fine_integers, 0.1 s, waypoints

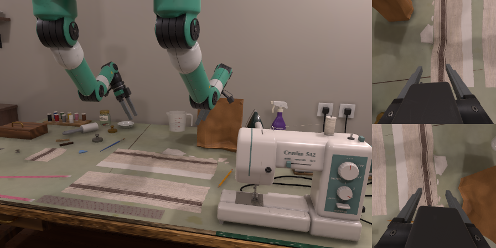R 456 -151 201, 9 40 -91, 99 -14 3, 62. L 450 196 195, 10 -41 -91, -99 -16 -3, 62. Base. Camera -778 -479 530, 92 30 -26, 31 -95 1
45581,-15084,20071,-21467,-18717,-4939,6173,45018,19610,19550,21576,-18540,5047,6151,0,0,0

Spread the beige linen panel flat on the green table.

38599,-19472,13071,-21349,-18974,-4804,5273,37139,24397,12550,21502,-19040,4796,5351,-42,28,9
